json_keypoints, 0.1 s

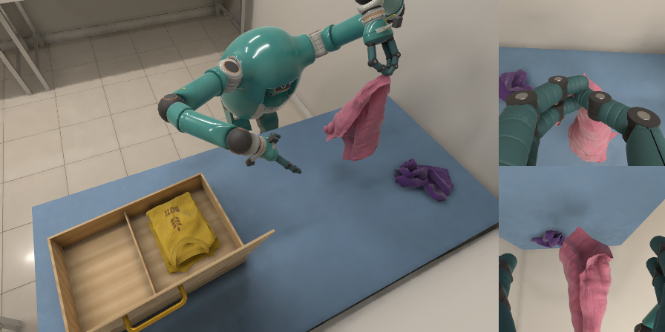R 519 -237 273, 4 76 -65, -100 6 0, 126, tips 0 -75 145, 12 74 147, -12 74 146. L 541 62 517, 77 -5 -64, -8 -100 -1, 0, tips 0 1 141, 12 -2 143, -12 -6 145. Base. Camera 946 -669 1030, -48 32 -82, 49 87 5
{"right": {"points": [514.5, -327.3, 351.1, 592.2, -240.7, 272.4, 446.3, -232.4, 273.1], "thumb": [0.0, -74.9, 145.3], "index": [11.5, 73.7, 146.5], "middle": [-11.5, 73.7, 146.4]}, "left": {"points": [449.1, 68.0, 593.5, 540.3, 51.7, 516.6, 541.9, 71.6, 516.8], "thumb": [0.0, 1.3, 140.7], "index": [11.5, -1.7, 142.9], "middle": [-11.5, -6.2, 145.0]}, "base": [0.0, 0.0, 0.000]}

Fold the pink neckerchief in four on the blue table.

{"right": {"points": [515.9, -332.3, 348.6, 593.4, -243.1, 272.6, 447.6, -235.3, 273.3], "thumb": [0.0, -74.8, 145.4], "index": [11.5, 73.8, 146.6], "middle": [-11.5, 73.7, 146.6]}, "left": {"points": [450.2, 57.9, 601.2, 543.6, 41.9, 526.8, 545.0, 61.9, 527.0], "thumb": [0.0, -16.6, 128.8], "index": [11.5, 12.1, 135.5], "middle": [-11.5, 12.0, 135.1]}, "base": [0.2, 0.2, 0.000]}
